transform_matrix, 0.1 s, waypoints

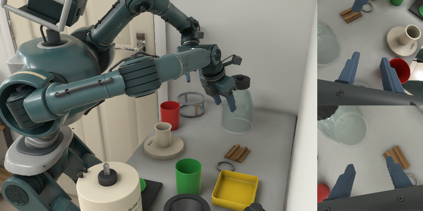R 544 96 156, 28 29 -92, 73 -69 1, 56. L 432 232 188, 19 -64 -74, -95 -30 1, 38. Base. Camera 535 -954 697, -18 87 -46, 98 18 -4
right matrix: 0.627 0.727 0.279 0.544 0.668 -0.687 0.287 0.096 0.401 0.006 -0.916 0.156; gripper: 0.056
left matrix: 0.226 -0.955 0.192 0.432 -0.705 -0.296 -0.644 0.232 0.672 0.010 -0.740 0.188; gripper: 0.038
base: 0.000 0.000 0.000

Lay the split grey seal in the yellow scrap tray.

right matrix: 0.671 0.727 0.147 0.539 0.712 -0.687 0.150 0.039 0.210 0.004 -0.978 0.103; gripper: 0.014
left matrix: 0.226 -0.955 0.192 0.432 -0.706 -0.297 -0.644 0.232 0.671 0.010 -0.741 0.187
